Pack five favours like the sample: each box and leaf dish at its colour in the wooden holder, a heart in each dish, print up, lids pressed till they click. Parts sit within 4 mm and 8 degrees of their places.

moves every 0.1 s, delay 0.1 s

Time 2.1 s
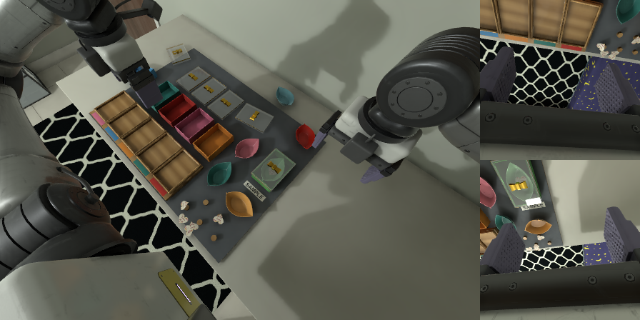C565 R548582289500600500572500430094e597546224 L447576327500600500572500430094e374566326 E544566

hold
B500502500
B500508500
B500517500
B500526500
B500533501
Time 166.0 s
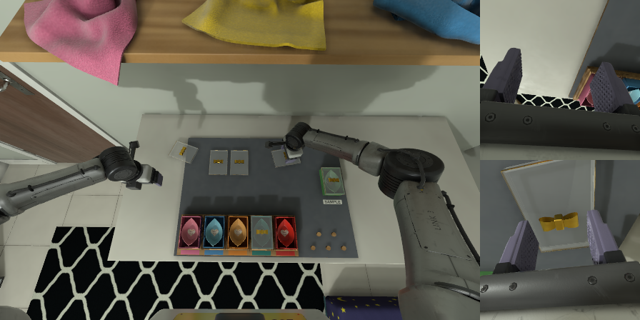C569 R554700334500600500482500598058e597608282 L416668296500600500600500499081e358589248 E500569

R499508499
hold
hold
R500500500
hold
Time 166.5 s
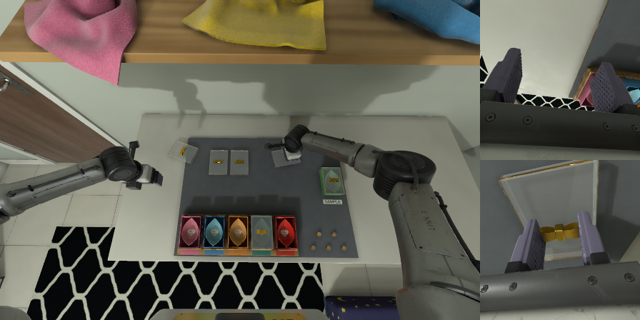C569 R553702334500600500482500598039e596609282 L416668296500600500600500499081e359589248 E500569

hold
R500499500
R500493495500496500500
R499486489500490500500
R498483475500484500500
R496484462500479500500e525484494
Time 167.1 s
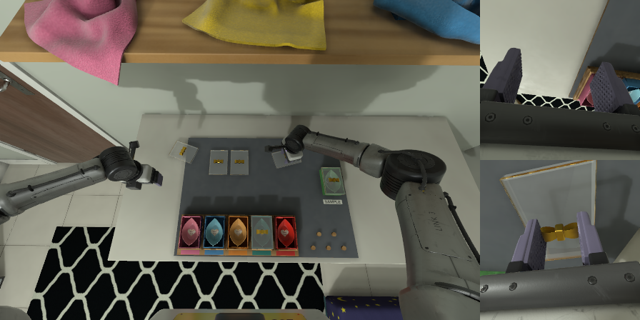C569 R553697328500600500468500595039e602606281 L416668296500600500600500499081e358589248 E500569

R495485454500478500500
R494486452500478500500
R494488451500479500500
R494490450499479500500
R495491450499480500500
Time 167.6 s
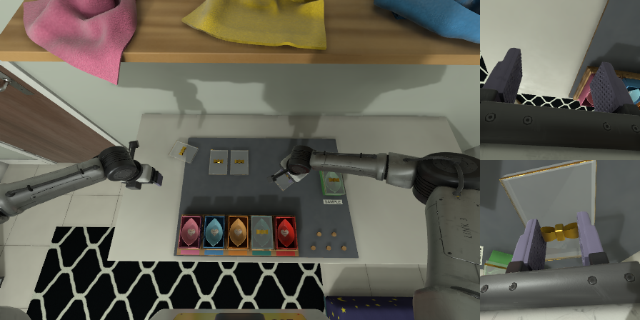C569 R550690305500600501436500577039e612600277 L416668296500600500600500499081e358589248 E500569

R495492450499480500500e510494494
R494493450500479500500
R494494451500479500500
R494495450499480500500
R494496450499479500500
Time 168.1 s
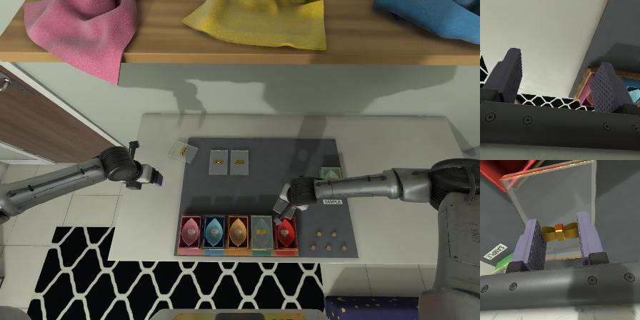C569 R546686275500600500410500543039e617599272 L416668296500600500600500499081e358589248 E500569

R494499450500478500500
R494501453500477500500
R495505462499479500500e495515497
R497508474499483500500e498516493
R499506487500490500500e499511494
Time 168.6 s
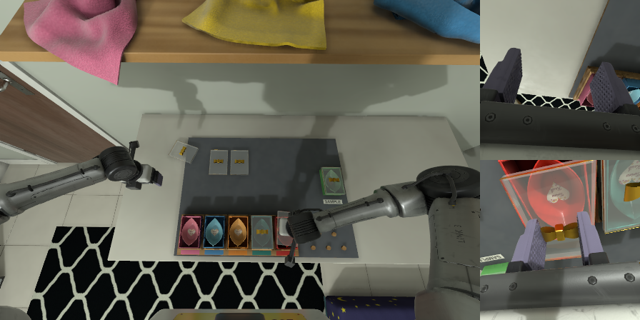C569 R544687254500600500400500508039e616604271 L416668296500600500600500499081e358589248 E500569

R500502496
hold
R500499501500500500497
R500500500
R501505500
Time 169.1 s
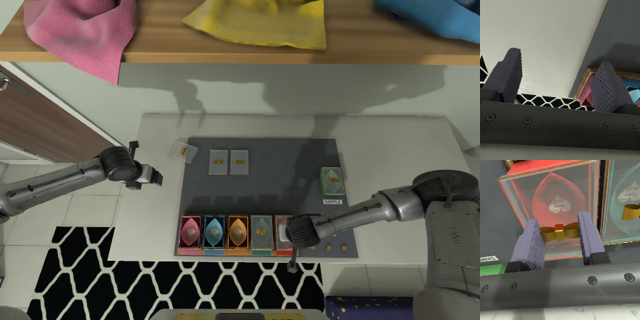C569 R543688252500600500400500502041e616607269 L416668296500600500600500499081e358589248 E500569

R501510500500500500505
R500510500
R500508500
R500508500
R500510500
